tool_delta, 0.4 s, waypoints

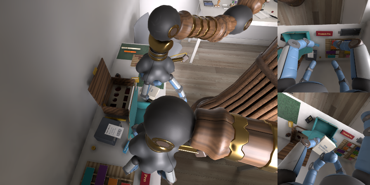R 42 482 354, -6 100 1, -47 -2 -88, 52, tips 0 -32 186, 139 0 161, 0 40 181, 26 0 114. L 26 500 100, -6 100 2, 57 5 -82, 94, tips 0 57 179, 57 0 179, 0 -57 179, -56 0 179. Base. Camera 831, -2 82 57, 100 2 0

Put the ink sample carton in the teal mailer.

R502503497499500501485t500505499i501500499m500495499r500500500 L496501498500500503501t500500500i500500500m500500500r500500500 B500500500
